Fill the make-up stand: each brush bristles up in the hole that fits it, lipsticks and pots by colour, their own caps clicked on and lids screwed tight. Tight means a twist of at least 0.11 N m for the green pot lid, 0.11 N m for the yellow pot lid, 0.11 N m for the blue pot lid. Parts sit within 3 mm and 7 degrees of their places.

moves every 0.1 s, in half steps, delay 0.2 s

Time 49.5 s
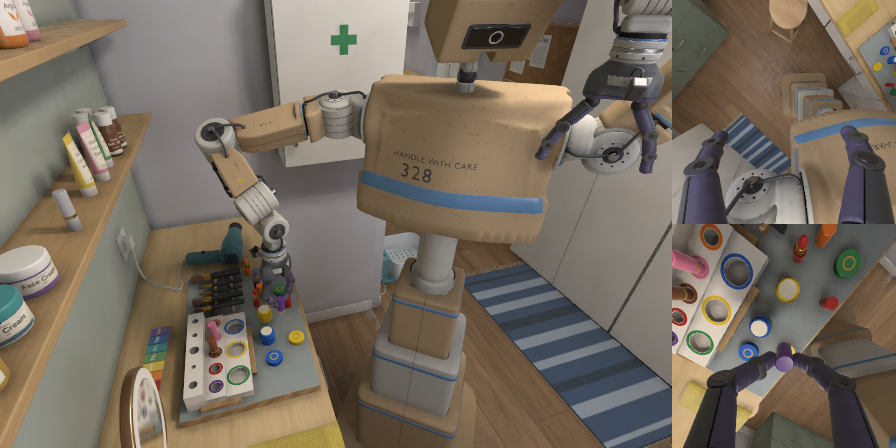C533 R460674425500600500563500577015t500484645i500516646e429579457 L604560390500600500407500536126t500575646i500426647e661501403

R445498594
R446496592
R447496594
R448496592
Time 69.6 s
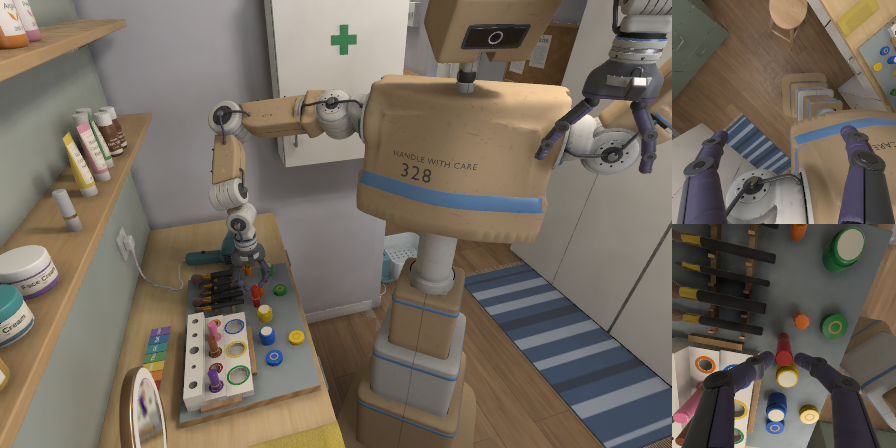C533 R437685449500600500589500545022t500481646i500519646e429576487 L604560390500600500407500536126t500575646i500426647e661501403

Rt500504500i500496500
Rt500504500i500496500
R502496502t500504500i500496500
Rt500504500i500496500
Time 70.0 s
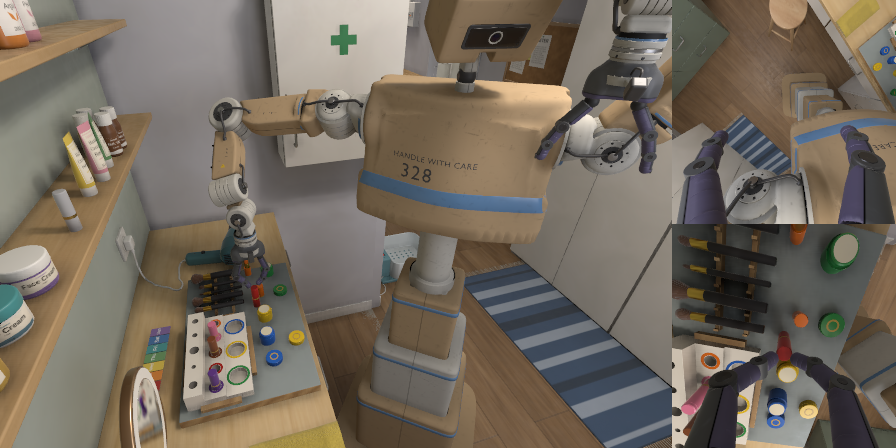C533 R437682449500600500589500545012t500486646i500514646e429574488 L604560390500600500407500536126t500575646i500426647e661501402

Rt500504500i500496500
R502500502t500504500i500496500
R502504500t500504500i500496500
R502510502i500495500
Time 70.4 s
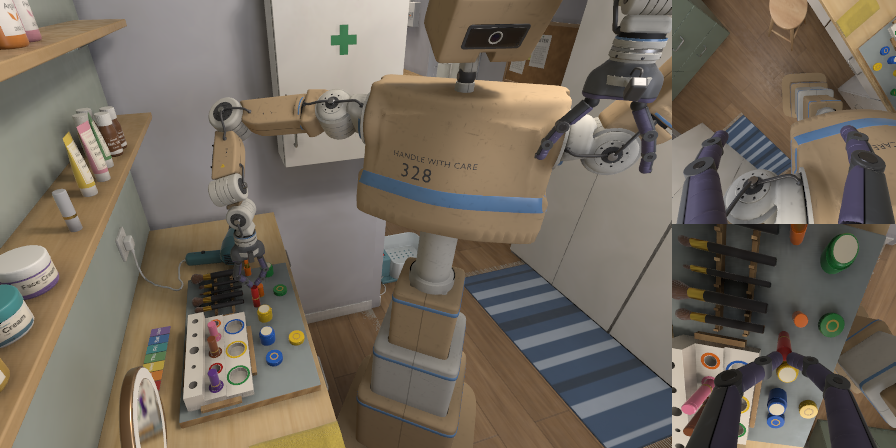C533 R437682449500600500589500545002t500491646i500510646e429574488 L604560390500600500407500536126t500575646i500426647e661501403

R503516504i500497499
R503522506t500505498i500492497
R503526506t500510496i500486494
R503528506t500510496i500484493
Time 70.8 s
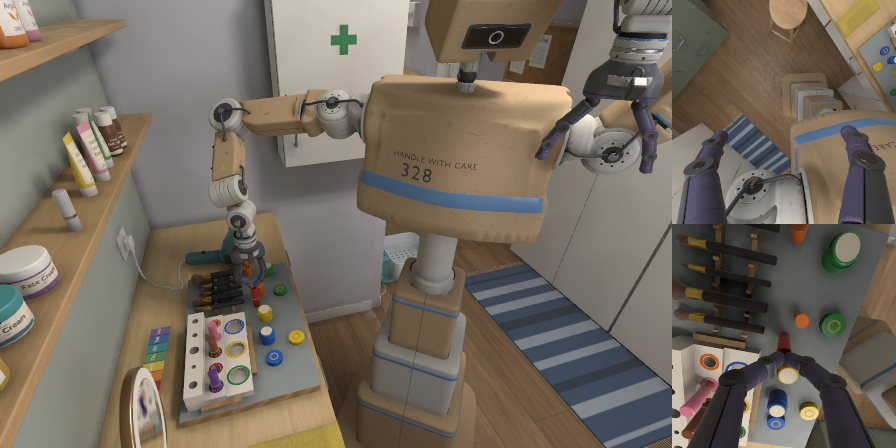C533 R437683449500600500589500545000t500493646i500507646e429575488 L604560390500600500407500536126t500575646i500426647e661501402

hold
R503520506t500507497i500487494
R503506504t500498499i500498498
R505494503t500487501i500511501
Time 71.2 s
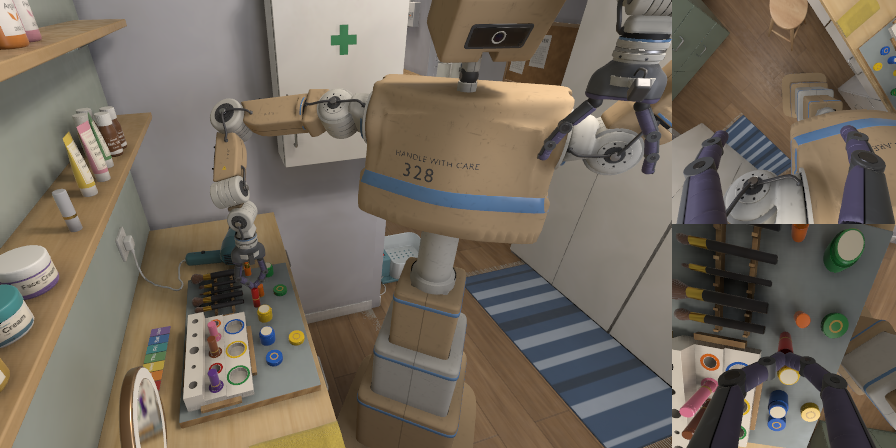C533 R437684449499600499589501545000t500495644i500506645e429575487 L605561390500600500407500536126t500575646i500426647e661501402

R504488501t500482502i500517502
R504486499t500485502
R504488499
hold
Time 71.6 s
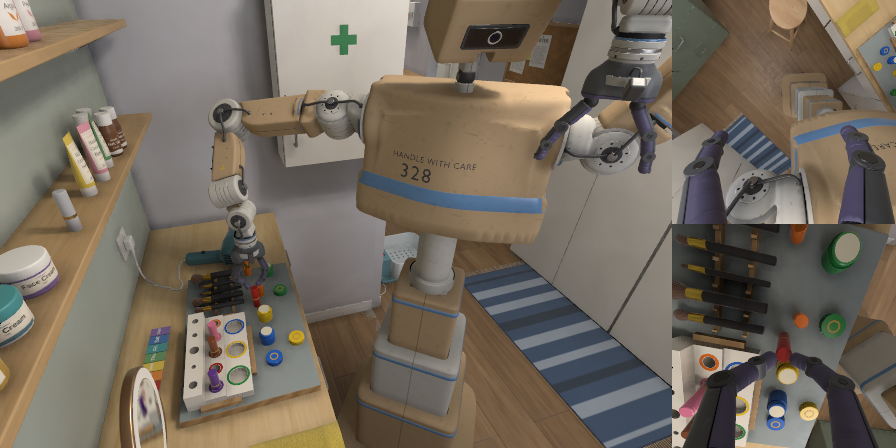C533 R437683449500600500589500545013t500484645i500514646e429575488 L604560390500600500407500536126t500575646i500426647e661502403

hold
hold
hold
R503510504
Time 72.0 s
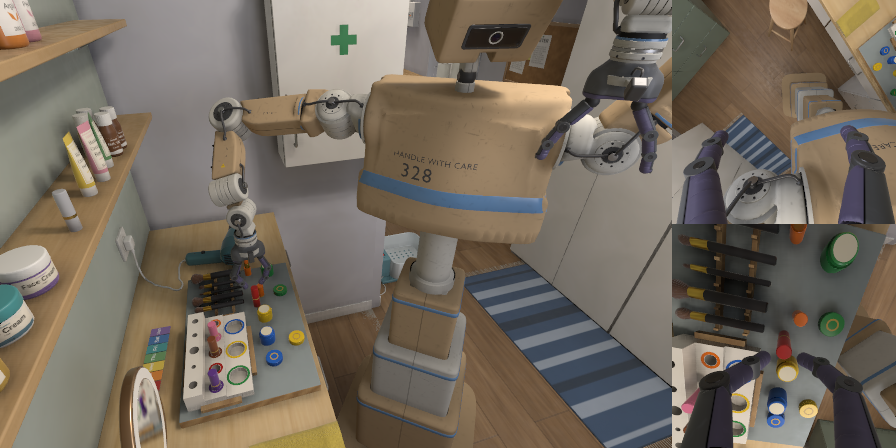C533 R437682449500600500589500545030t500476646i500523647e429575488 L604560390500600500407500536126t500575646i500426647e661501403

R503522504
R502526502
R502524500
R502514502
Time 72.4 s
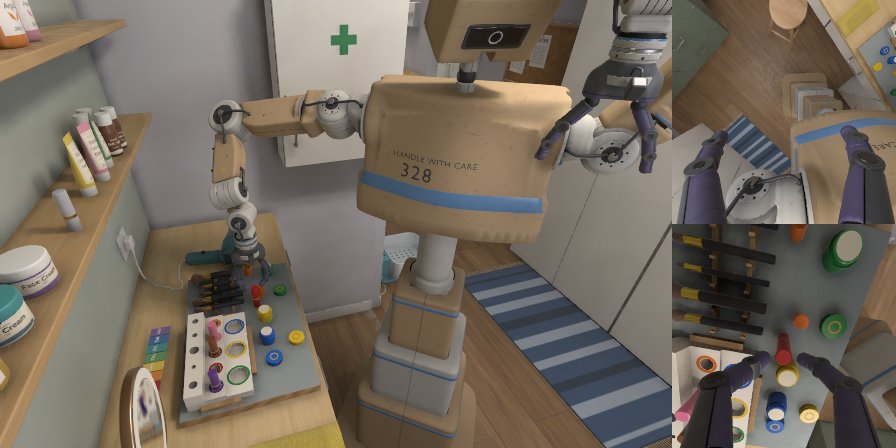C533 R437685449500600500589500545030t500476646i500523647e429576487 L604560390500600500407500536126t500575646i500426647e661501403

hold
hold
Rt500505500i500494500
hold
Rt500505500
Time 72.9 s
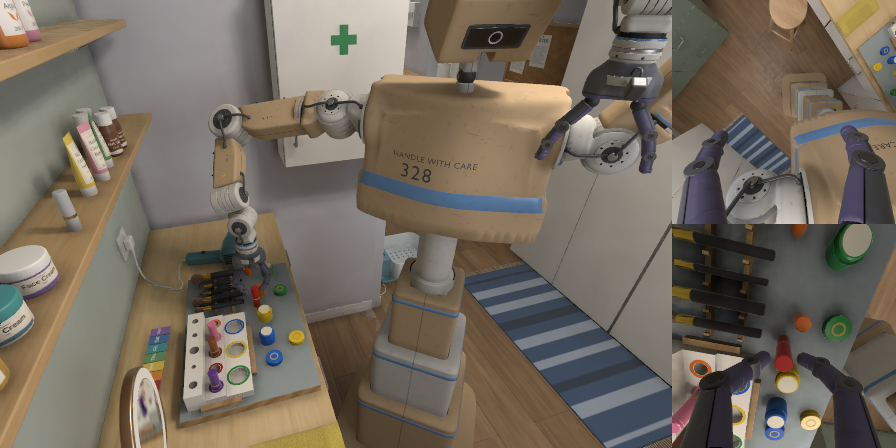C533 R437688449500600500589500545030t500476646i500523647e429578486 L604560390500600500407500536126t500575646i500426647e661501403

Rt500505500i500495500
Rt500502499i500497499
Rt500505498i500491497
Rt500509496i500485494
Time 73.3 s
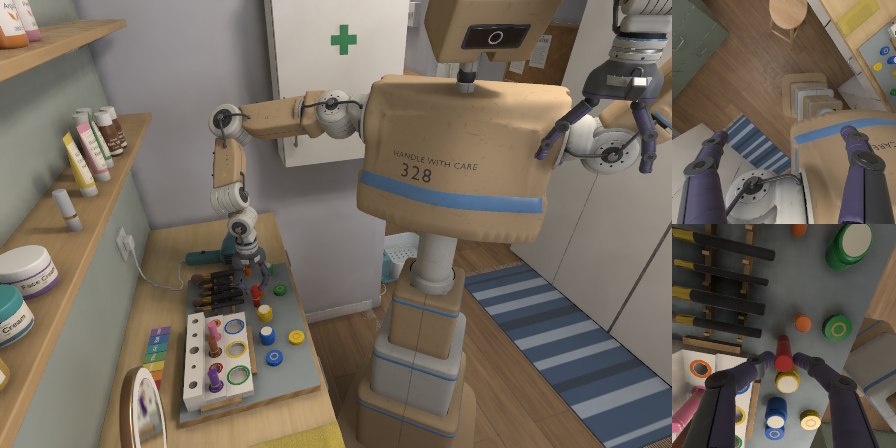C533 R437688449500600500589500545019t500482646i500517647e429578486 L604560390500600500407500536126t500575646i500426647e661501403

Rt500511496i500484493
hold
Ri500485494
hold
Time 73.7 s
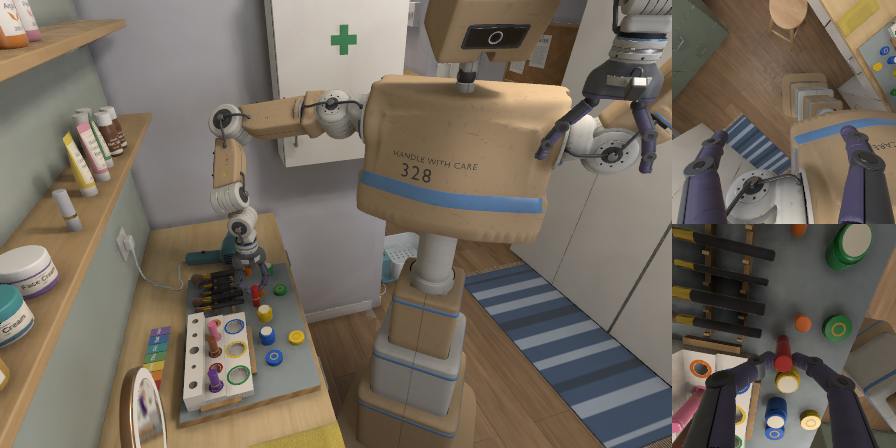C533 R437688449500600500589500545016t500483646i500515646e429578486 L604560390500600500407500536126t500575646i500426647e661501403

hold
R502476500
R501450496
R499426482
R494416466
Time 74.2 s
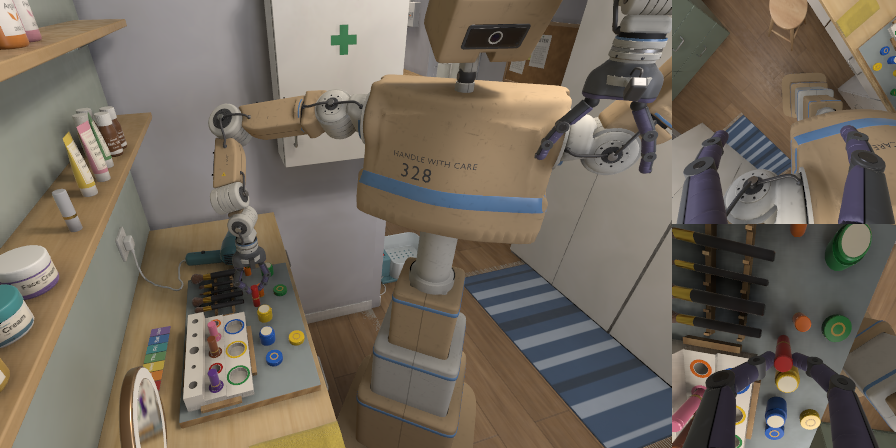C533 R437687449500600500589500545015t500483646i500515646e429577486 L604560390500600500407500536126t500575646i500426647e661502403

R489420443
R486430425
R483448412e489510433
R482462404
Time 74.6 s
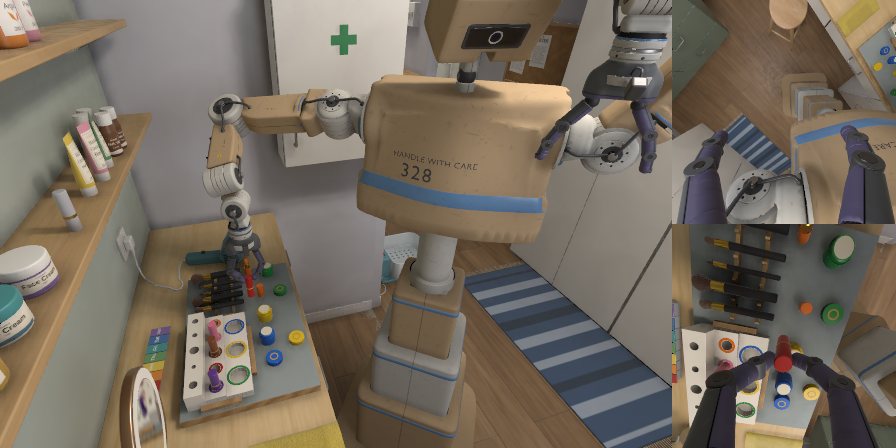C533 R436671442500600499589500545015t500483646i500515646e429573487 L604560390500600500407500536126t500575646i500426647e661501403

R481476398
R483486397e501504398
R483496399e507488397
R479500396e516490388
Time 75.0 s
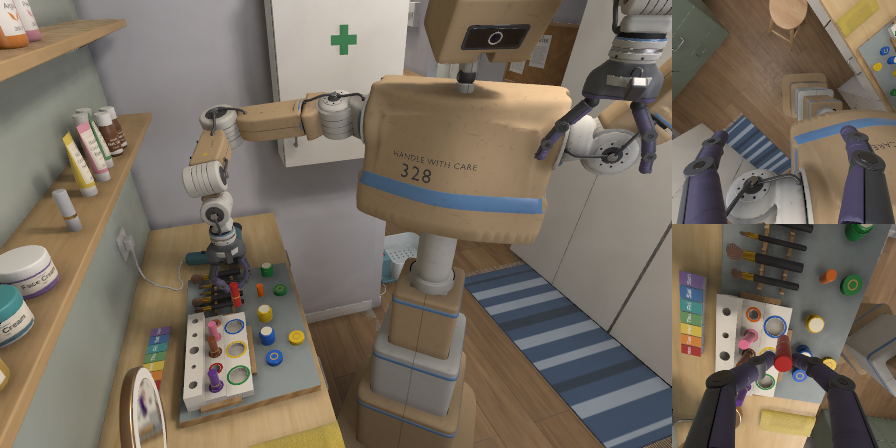C533 R431663423500600500589500545015t500483646i500515646e427575471 L604560390500600500407500536126t500575646i500426647e661502403

R482516402e525506396
R485530407
R486550425
R490560449
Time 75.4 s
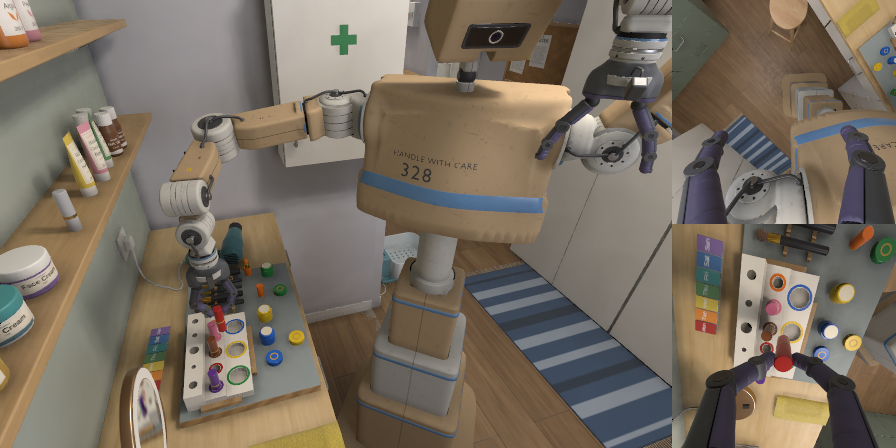C533 R427665402501600500589499545015t500483646i500515646e430574450 L604560390500600500407500536126t500575646i500426647e661501402

R496560474
R500548490
R502526500
hold
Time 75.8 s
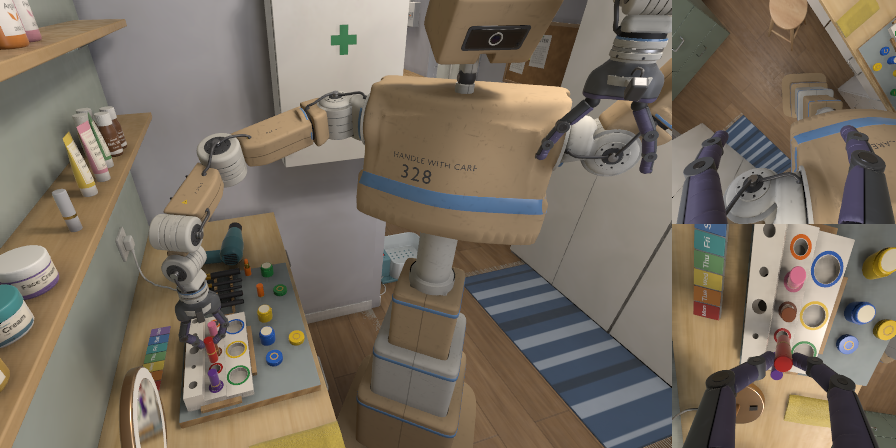C533 R424676389501600501589499545015t500483646i500515646e438581434 L604560390500600500407500536126t500575646i500426647e661502403

hold
R502498502
hold
hold
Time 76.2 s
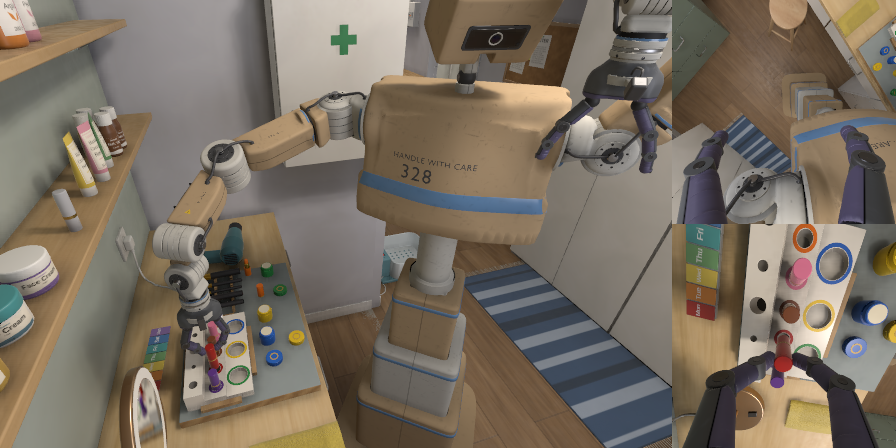C533 R424680389500600500589500545015t500483646i500515646e439583433 L604560390500600500407500536126t500575646i500426647e661502403

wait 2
R503496504
hold
R503496504
hold
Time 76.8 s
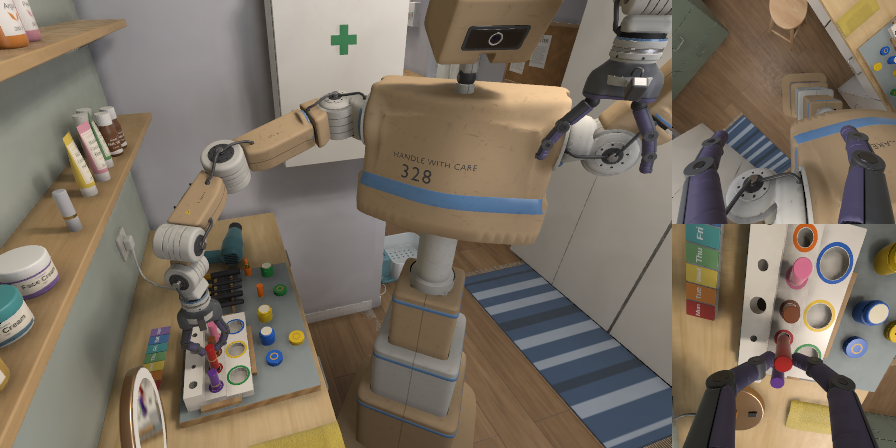C533 R424680389500600500589500545015t500483646i500515646e439583433 L604560390500600500407500536126t500575646i500426647e661502403

hold
hold
R502510502
R502526502t500508497i500489496
R502532502t500503499i500496499
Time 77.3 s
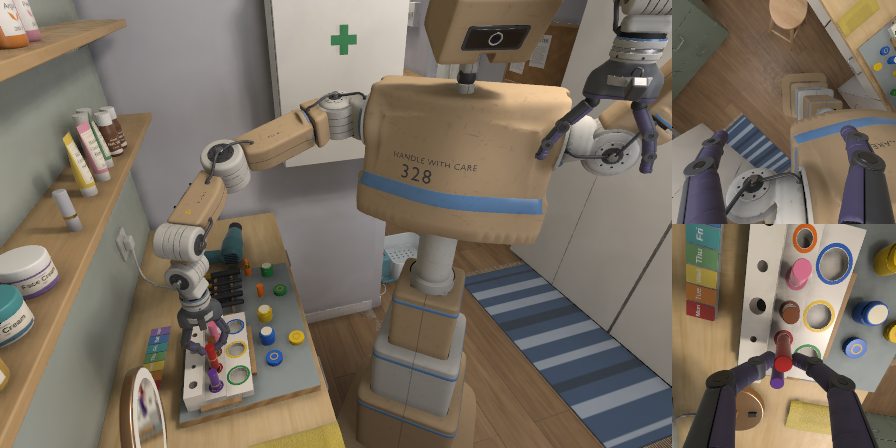C533 R424680389500600500589500545015t500483646i500515646e439583434 L604560390500600500407500536126t500575646i500426647e661502403

R502530502t500499500i500501500
R502518502t500497500i500503500
R502504502t500495500i500505500
Rt500493500i500507500
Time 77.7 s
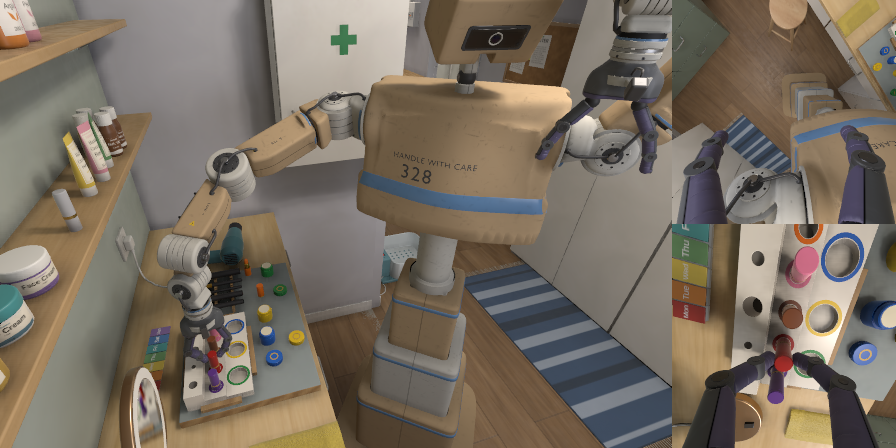C533 R424687389500600500589500545018t500482646i500516647e442587431 L604560390500600500407500536126t500575646i500426647e661502403

Rt500496500
R503492504
R503476504i500501500
R504458510
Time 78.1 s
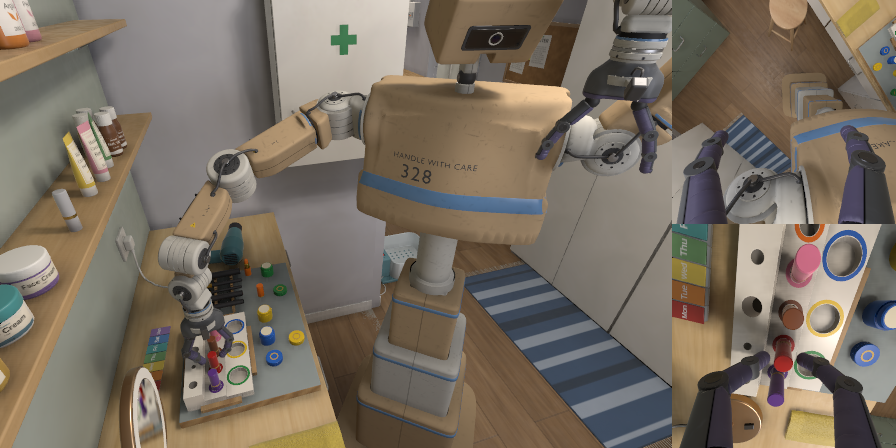C533 R424687389500600500589500545030t500476646i500522646e442588431 L604560390500600500407500536126t500575646i500426647e661502403

R507452531500504500500
R512456559500508500500
R518472582500512500500
R521486600500516498500
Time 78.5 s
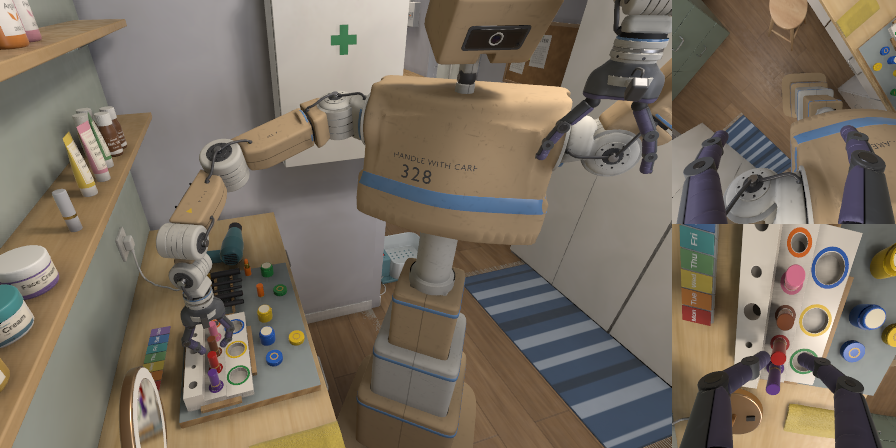C533 R425680393500600500590500543031t500476646i500523646e438584437 L604560390500600500407500536126t500575646i500426647e661502403

R522494608502518498500
R525496611502520498500
R524498610500520500500
R524498610500518500500
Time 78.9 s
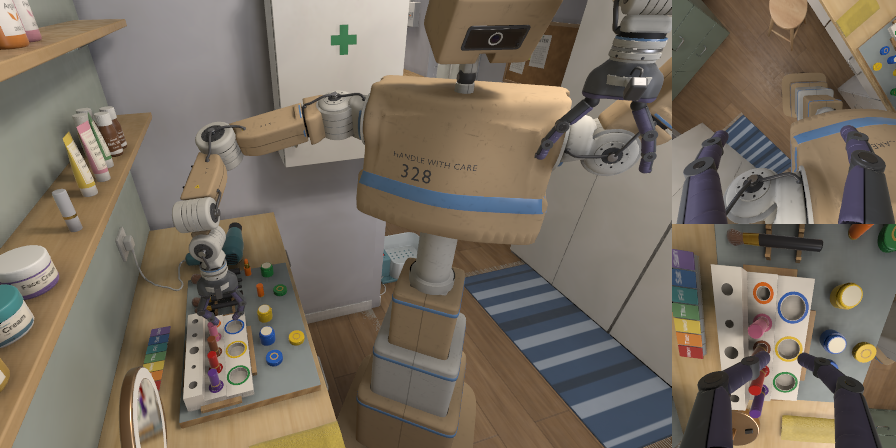C533 R429677413500600500595500533031t500476646i500523646e429581457 L604560390500600500407500536126t500575646i500426647e661502403

R524498610502518498500
R525498611502518498500
R522504606500518498500
R524514608500518498500
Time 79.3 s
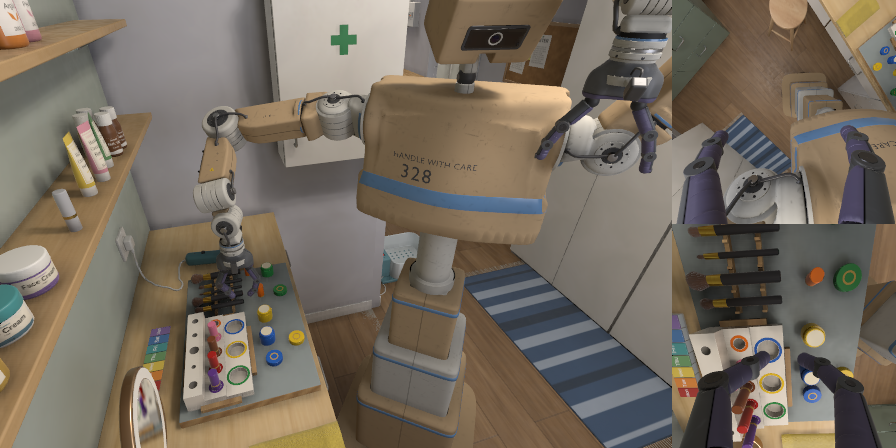C533 R433677435500600500598500519031t500476646i500523646e428577477 L604560390500600500407500536126t500575646i500426647e661502403

R520530594500516500500
R516542574500512500500
R510546549500508500500
R506540523
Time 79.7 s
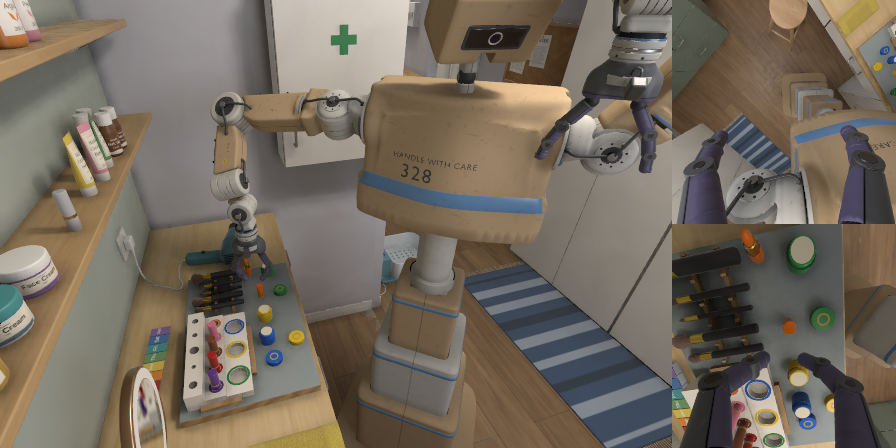C533 R437682456500600500600500507031t500476646i500523646e430572491 L604560390500600500407500536126t500575646i500426647e661502403

R504524510
hold
hold
hold
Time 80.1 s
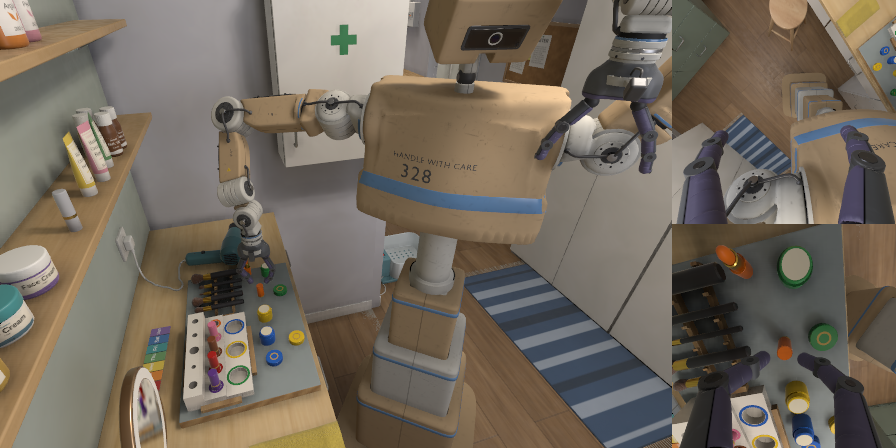C533 R438690461500600500600500505031t500476646i500523646e430574492 L604560390500600500407500536126t500575646i500426647e661502403

hold
hold
R502498498
hold
hold
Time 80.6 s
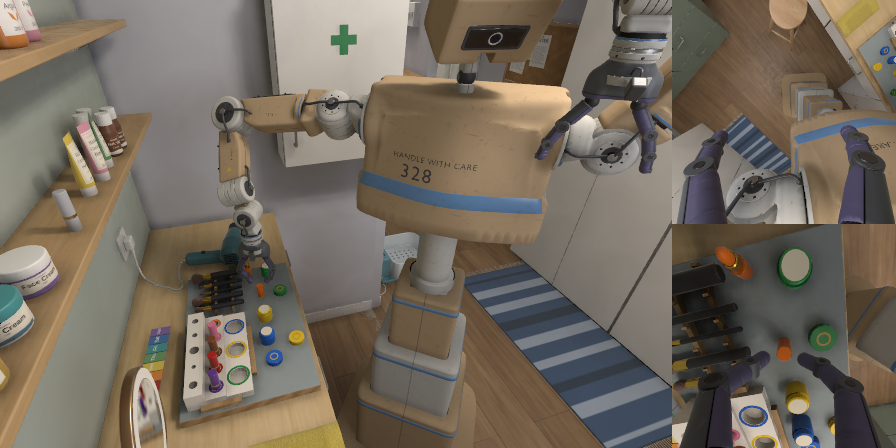C533 R438690461500600500600500505031t500476646i500523646e430574492 L604560390500600500407500536126t500575646i500426647e661502403

hold
R504510499
R504522499
R502528500
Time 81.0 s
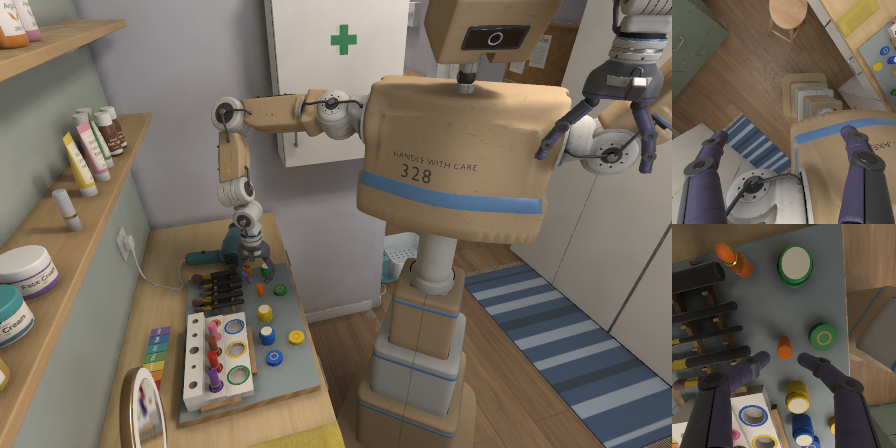C533 R438690460500600500600500505031t500476646i500523646e430574491 L604560390500600500407500536126t500575646i500426647e661502403

R502526502
R502514502
hold
hold
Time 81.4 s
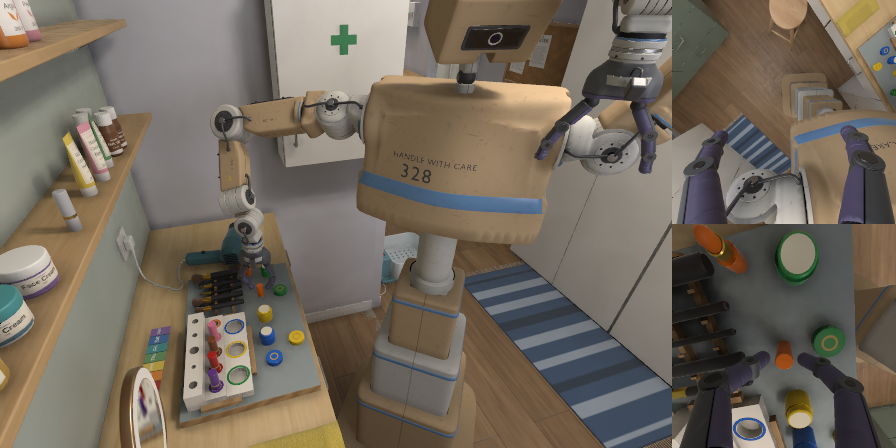C533 R438695460500600500600500505031t500476646i500523646e430578488 L604560390500600500407500536126t500575646i500426647e661502403

Rt500505500i500495500
Rt500510500
Rt500504500i500495500
Rt500504500i500495500
Rt500503500i500495500
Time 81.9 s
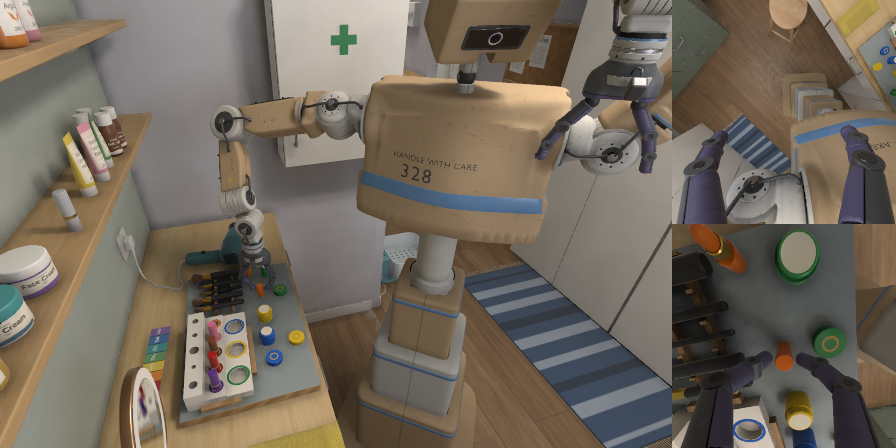C533 R438696460500600500600500505026t500478646i500521647e430578488 L604560390500600500407500536126t500575646i500426647e661502403

Rt500501500i500498500
Rt500505498i500492497
Rt500509496i500486494
Rt500510496i500485494
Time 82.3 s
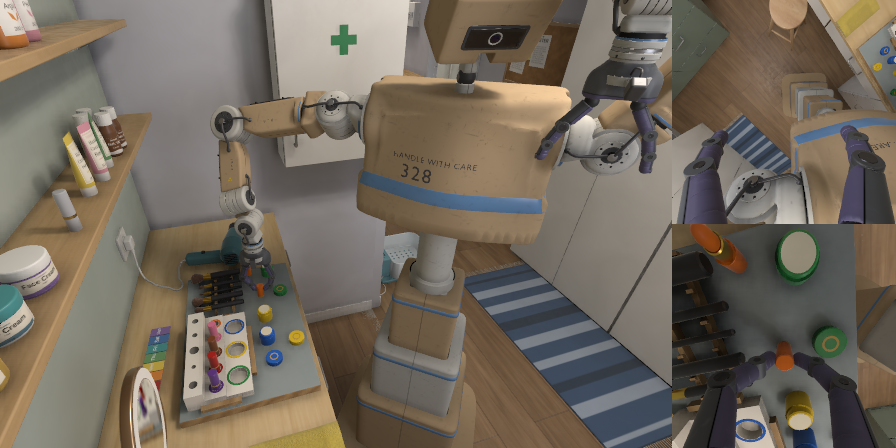C533 R438696460500600500600500505018t500483646i500517647e430578488 L604560390500600500407500536126t500575646i500426647e661502403

Rt500511496i500484494
hold
Ri500485494
hold
R502494502
R502478502
R501458504
R494438513
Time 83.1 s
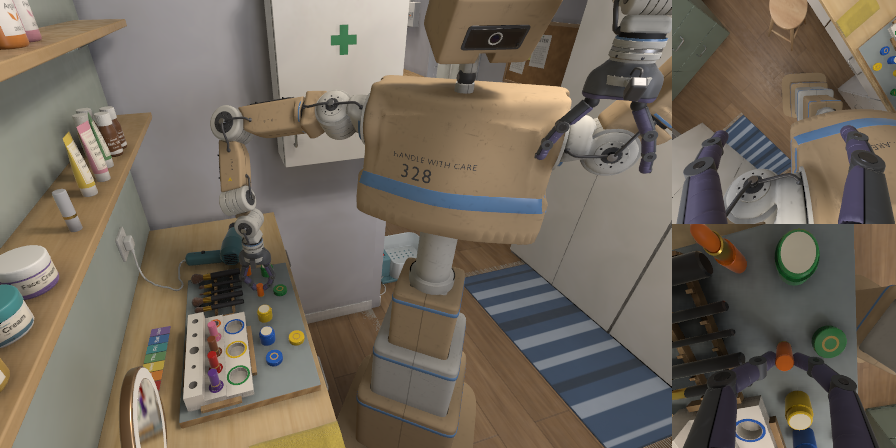C533 R438696460500600500600500505015t500484645i500516646e430578488 L604560390500600500407500536126t500575646i500426647e661502403

R486424527
R477424542
R467436558e527448564 Le498498500
R459454570
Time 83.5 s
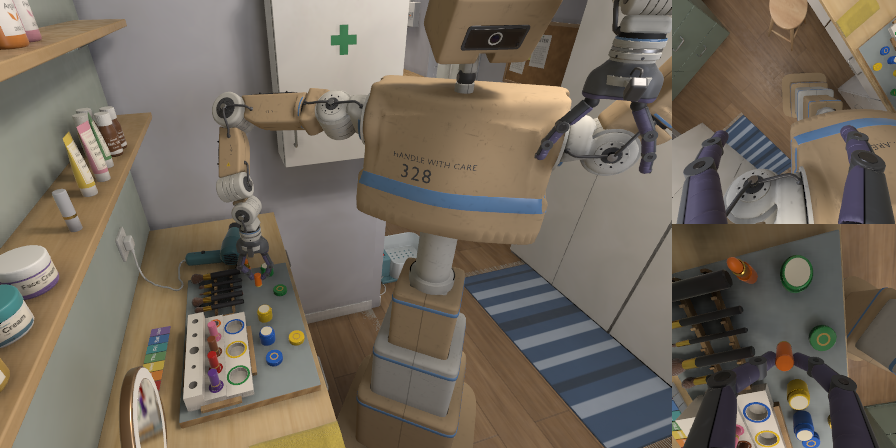C533 R436685463499600500600501505015t500484645i500516646e431570495 L604560390500600500407500536126t500575646i500426647e661502403

R456472574
R459484572
R465494558
R477506542
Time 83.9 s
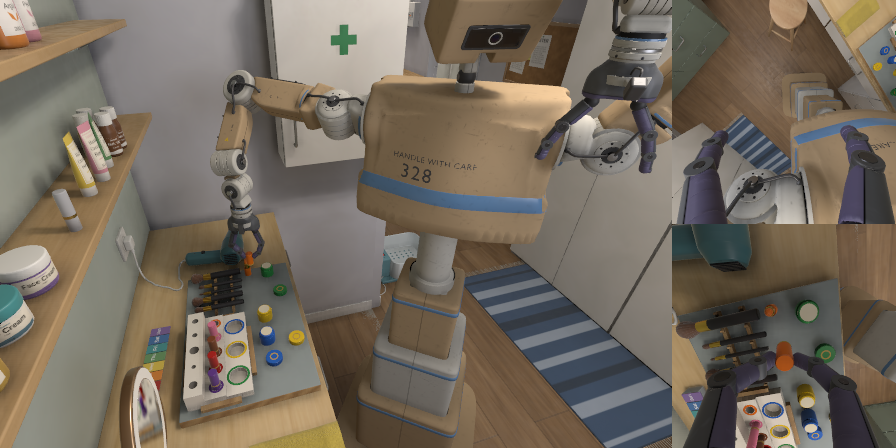C533 R428675476500600500600500505015t500485645i500516646e437560507 L604560390500600500407500536126t500575646i500426647e661502403

R486516525
R496514511
hold
hold
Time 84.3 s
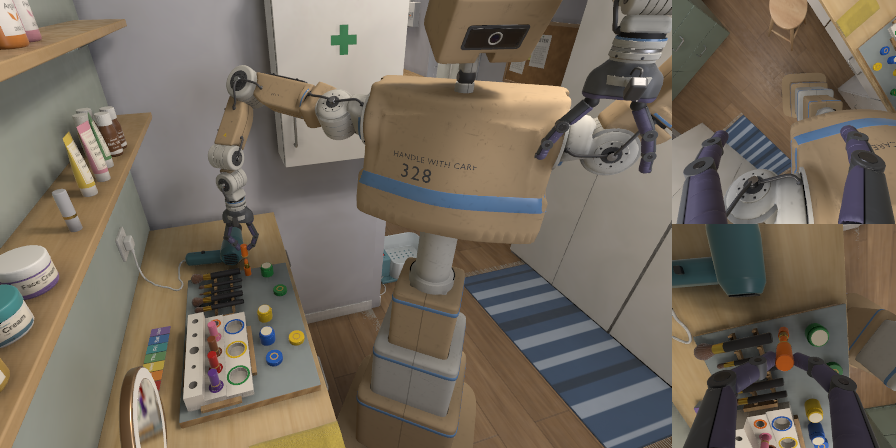C533 R422677485500600500600500505015t500485645i500516646e438558509 L604560390500600500407500536126t500575646i500426647e661502403

hold
R504510499502500500500
R504524497504500497500
R502532498
R502532500t500508497i500488496
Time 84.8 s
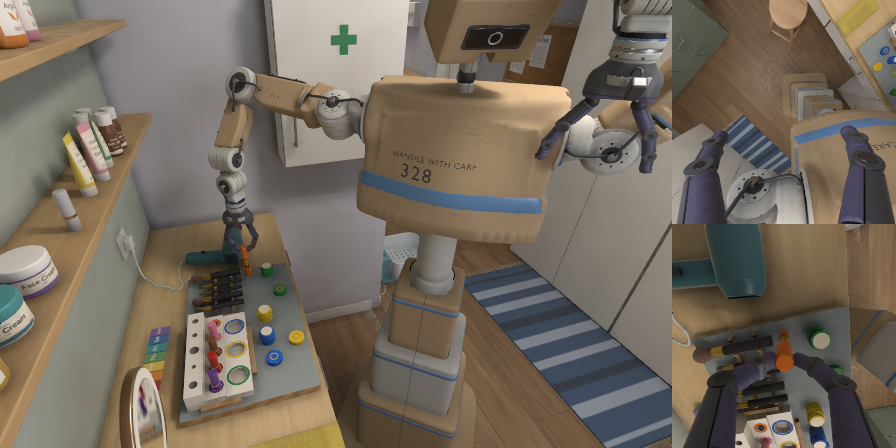C533 R422678485500600500600500505015t500485645i500516646e437559508 L604560390500600500407500536126t500575646i500426647e661502403

R502532502t500503499i500496499
R502526500t500499500i500501500
R502514500t500497500i500503500
Rt500496500i500504500
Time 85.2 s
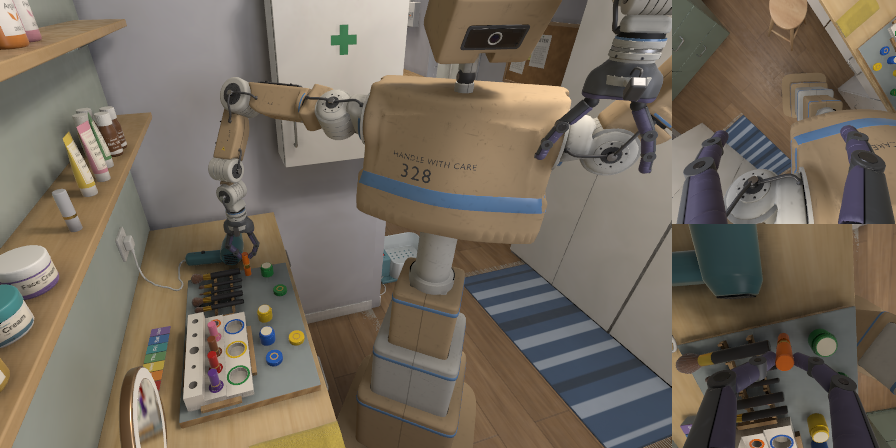C533 R422686485501600502600498505016t500484646i500517646e434564503 L604560390500600500407500536126t500575646i500426647e661502403

hold
R502492502t500497500
R502484502498500500500t500498500
R504476501496500503500t500504500i500495500
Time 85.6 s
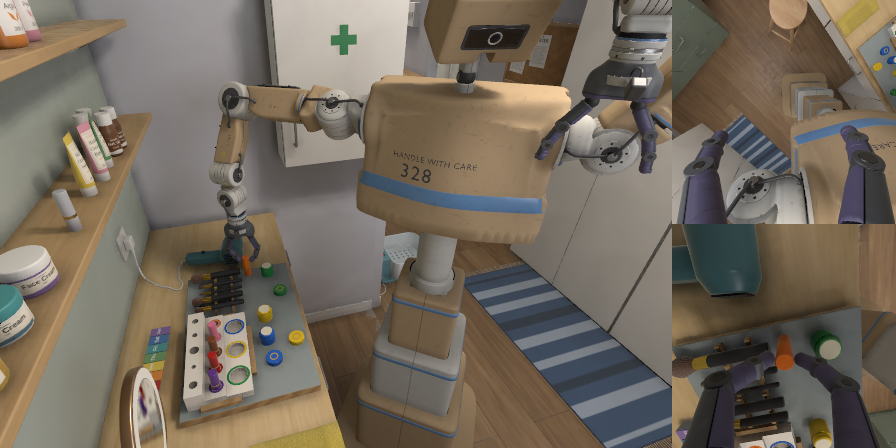C533 R422688485501600502600499505023t500480646i500520647e433566502 L604560390500600500407500536126t500575646i500426647e661502403

R504472501t500504500
R502470502t500504500i500495500
R502480500t500504500i500495500
Rt500504500i500495500
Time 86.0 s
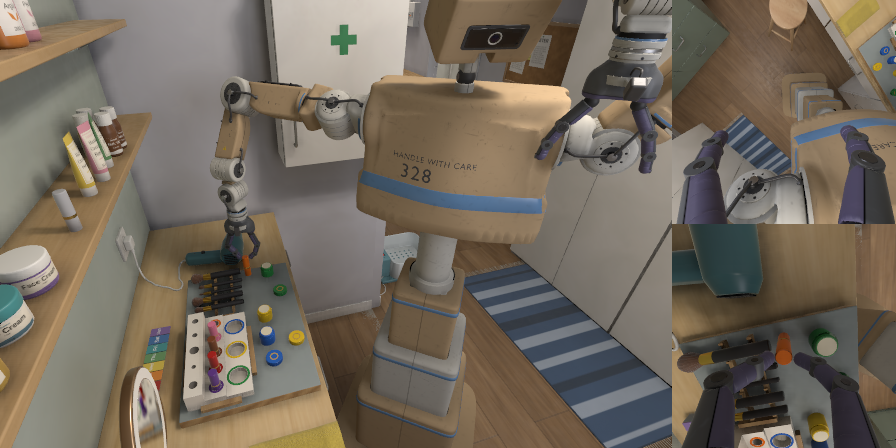C533 R422684485500600500600500505019t500482646i500518647e435563504 L604560390500600500407500536126t500575646i500426647e661502403

Rt500504500i500495500
Rt500504500i500495500
Rt500504500i500495500
Rt500504500i500495500
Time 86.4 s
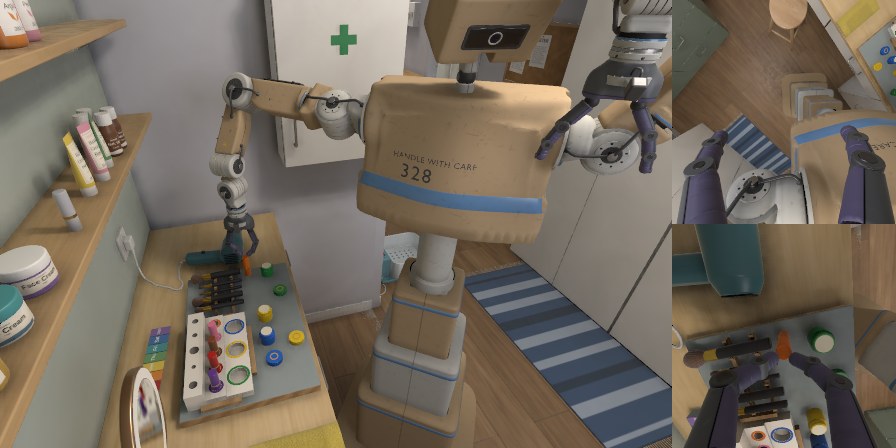C533 R422682485500600500600500505011t500486646i500513647e436561506 L604560390500600500407500536126t500575646i500426647e661502403

Rt500504501i500494500
R502500502t500504501
R502504502t500501500i500498499
R502510502t500506497i500491496
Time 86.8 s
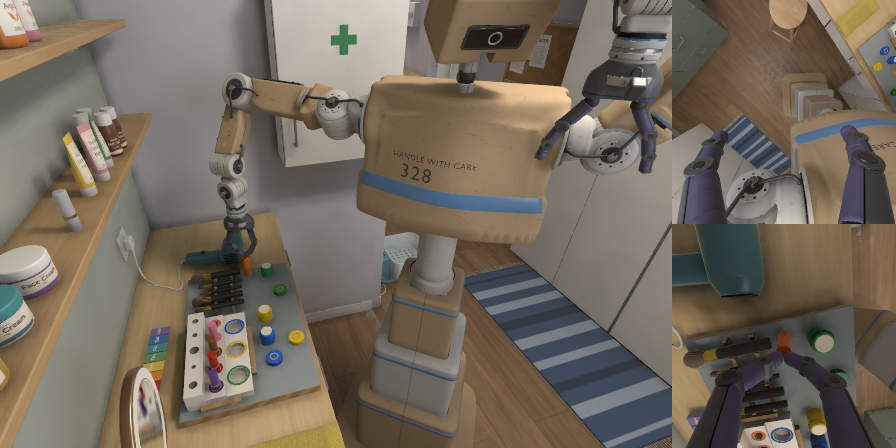C533 R422682485500600500600500505000t500491646i500507647e436561506 L604560390500600500407500536126t500575646i500426647e661502403

R503518504t500505498i500493497
R503522506t500507498i500490497
R503526506t500507497i500490496
R503526506t500508497i500491497
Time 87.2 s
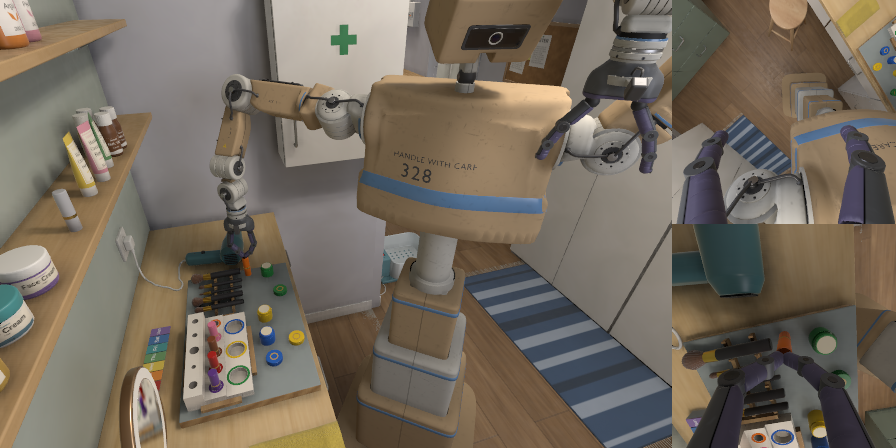C533 R422683485500600500600500505000t500492646i500505646e435562505 L604560390500600500407500536126t500575646i500426647e661502403

Rt500509497i500490497
R503518504t500507497i500492498
R502502502t500498499i500503500
R504492499t500489500i500515502
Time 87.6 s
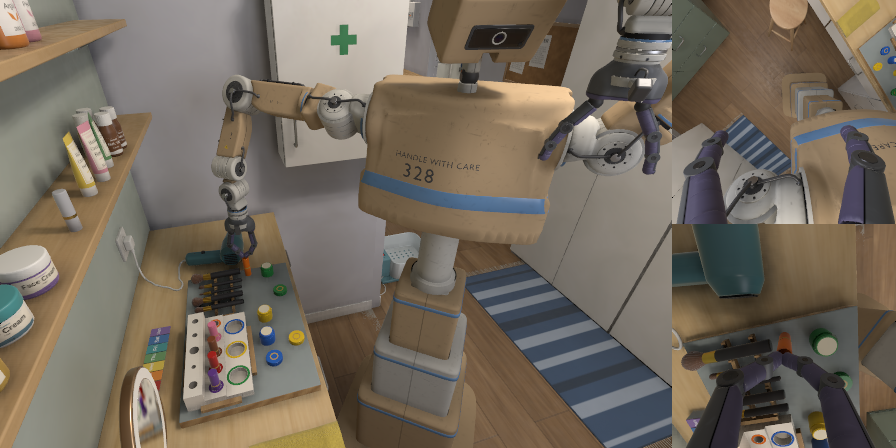C533 R422684485499600500600501505000t500491646i500504645e435563504 L605561390500600500407500536126t500575646i500426647e661502403

R502488500t500485500i500519501e506494513
R504486499i500519502
Ri500510500
R504492501i500504500
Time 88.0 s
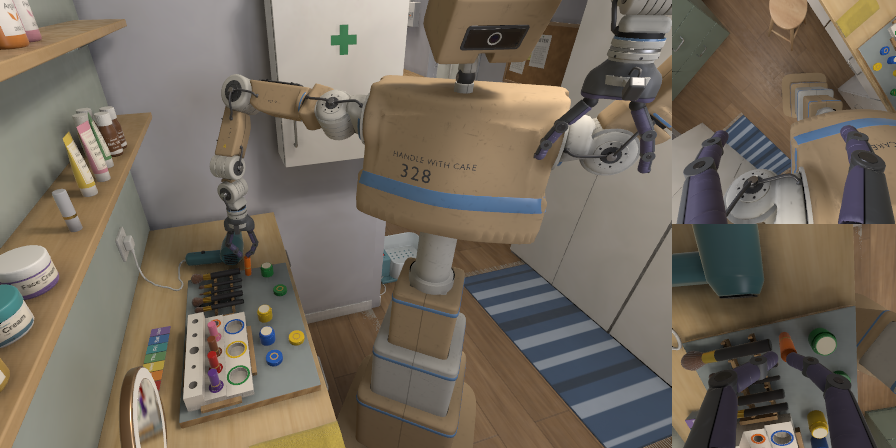C533 R422683485500600500600500505015t500482646i500514646e436562505 L604560390500600500407500536126t500575646i500426647e661502403

hold
hold
R502498502
hold
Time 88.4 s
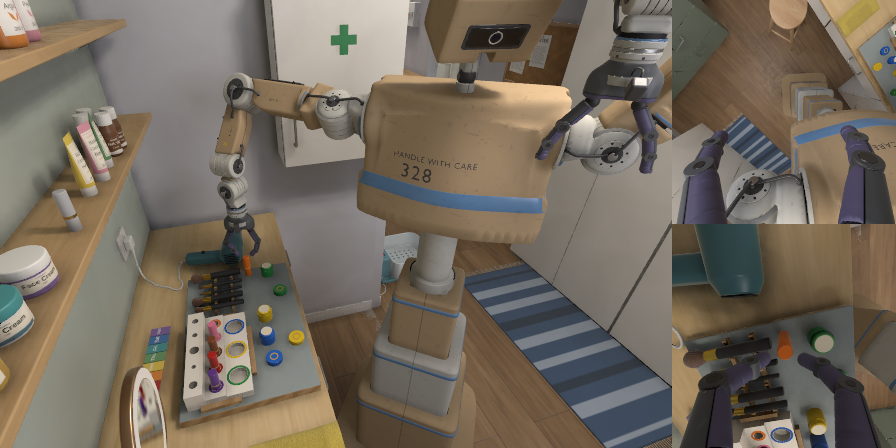C533 R423682485500600500600500505031t500476646i500523646e436562506 L604560390500600500407500536126t500575646i500426647e661502403

R504498501
hold
hold
hold
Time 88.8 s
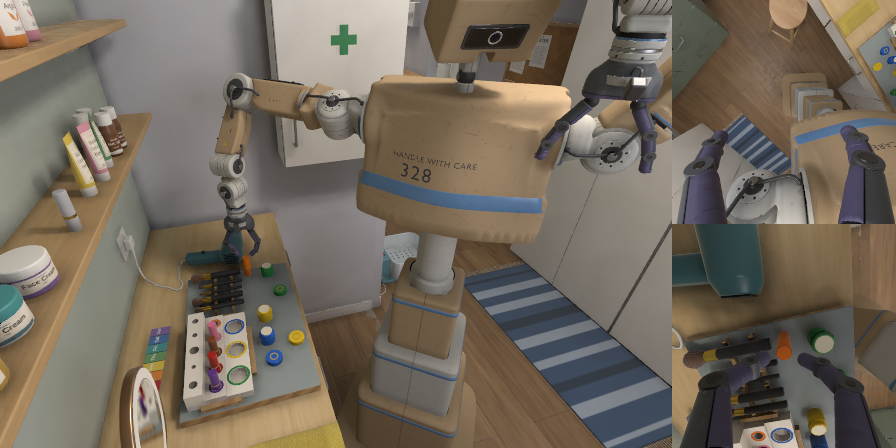C533 R423682485500600500600500505031t500476646i500523646e436562506 L604560390500600500407500536126t500575646i500426647e661502403

R502510502
R502522502
R502528500
R502524500
R502512500
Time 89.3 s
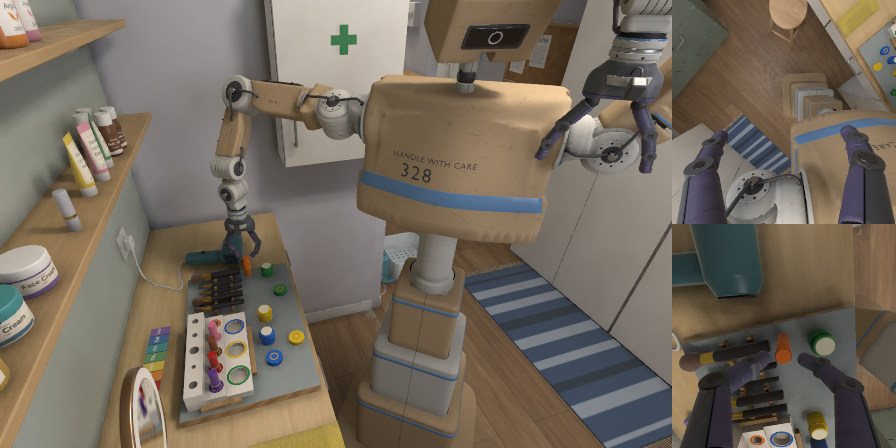C533 R423685485500600500600500505031t500476646i500523646e435563505 L604560390500600500407500536126t500575646i500426647e661502403

hold
hold
Rt500505500i500495500
Rt500501500i500498500
Rt500505499i500493498
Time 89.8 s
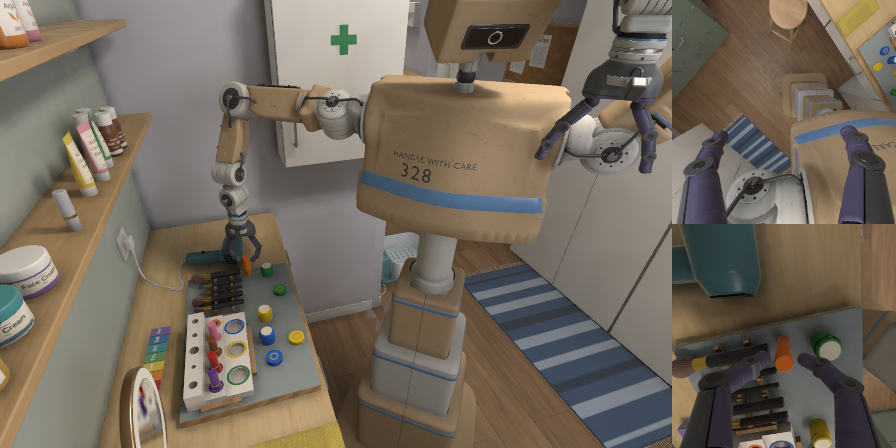C533 R423688485500600500600500505031t500476646i500523646e434566502 L604560390500600500407500536126t500575646i500426647e661502403

Rt500504500i500496500
hold
Rt500503501i500498501
Rt500504500i500496500
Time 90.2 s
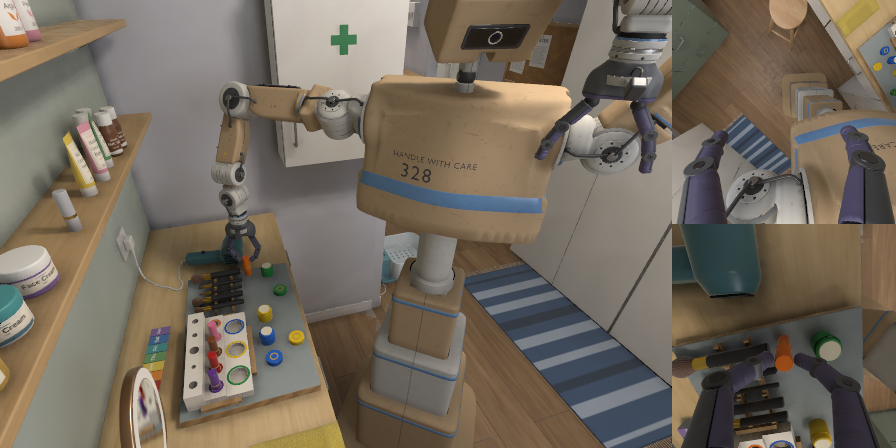C533 R422688485500600500600500505020t500481645i500518645e434566502 L604560390500600500407500536126t500575646i500426647e661502403

Rt500502499i500496499
Rt500506497i500490496
Rt500510496i500484494
Ri500485494
Rt500510496i500485494
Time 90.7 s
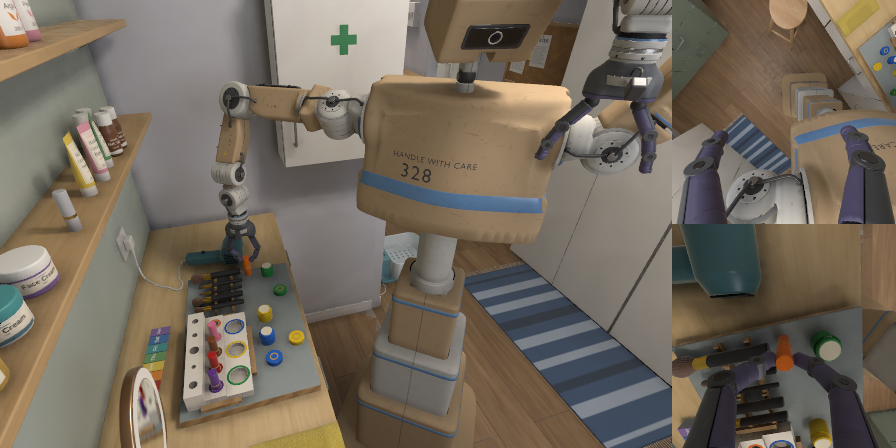C533 R422688485500600500600500505017t500483646i500517646e434566502 L604560390500600500407500536126t500575646i500426647e661502403

hold
hold
R502478498
R500458490
